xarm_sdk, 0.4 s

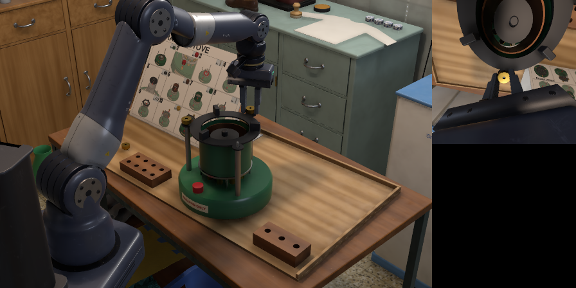R 546 -242 225, 0 0 -100, -4 100 0, 24. Base. Camera -803 -616 946, 81 28 -51, 32 -95 -2
arm.set_servo_cartesian([545.7, -241.7, 225.1, -179.9, -0.1, -177.8])
arm.set_gripper_position(183)
base.move(0.0, 0.0, 0.0)

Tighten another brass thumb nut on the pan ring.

arm.set_servo_cartesian([546.7, -241.7, 224.4, -179.9, -0.3, -171.6])
arm.set_gripper_position(299)
base.move(0.1, 0.0, 0.0)
